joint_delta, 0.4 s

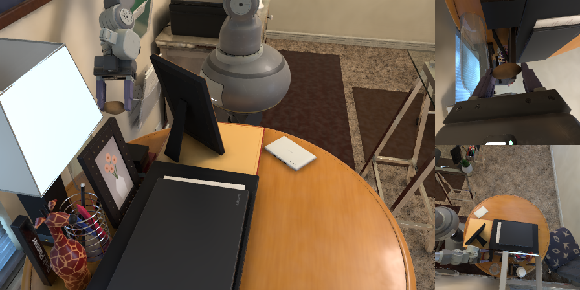R joints 39 49 59 116 -22 5 -35, 551 174 974, 39 60 -69, -82 57 3, 57. Torso joints 114. Camera 758 949 1468, -43 -64 -63, -83 55 0

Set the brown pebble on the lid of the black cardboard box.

R454635419493426400427483
